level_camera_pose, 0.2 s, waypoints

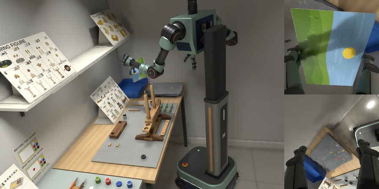R 344 755 2130, -16 96 23, 44 28 -85, 126, tips 0 -76 145, 12 74 147, -12 74 147. L -136 691 1991, 34 69 64, -93 35 12, 126, tips 0 82 141, 12 -82 142, -12 -82 141. Base. Camera 992, -6 42 90, 99 15 0
R586689782484596523544528415126t500500500i500500500m500500500 L466673748534569564407535512126t500500500i500500500m500500500 B500500500

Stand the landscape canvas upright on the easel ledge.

Ri500499500m500499500 L470662753540557572411544514126t500477508i500521508m500517507
